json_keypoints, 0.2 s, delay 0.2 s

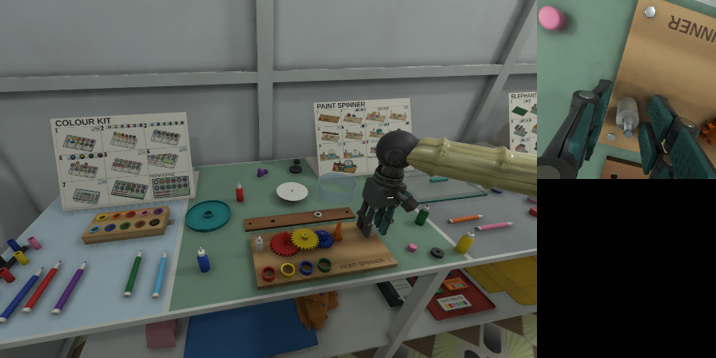R 538 -402 848, 0 0 -100, 4 100 0, 38. Base. Camera 137 -20 1305, 82 -18 -54, -21 -98 0
{"arm": {"points": [538.5, -402.2, 967.8, 537.2, -430.7, 847.7, 539.5, -372.9, 847.9]}, "base": [0.0, 0.0, 0.000]}

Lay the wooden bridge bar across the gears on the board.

{"arm": {"points": [541.0, -397.1, 996.5, 540.4, -426.7, 876.7, 540.7, -368.8, 876.4]}, "base": [0.1, 0.0, 0.000]}
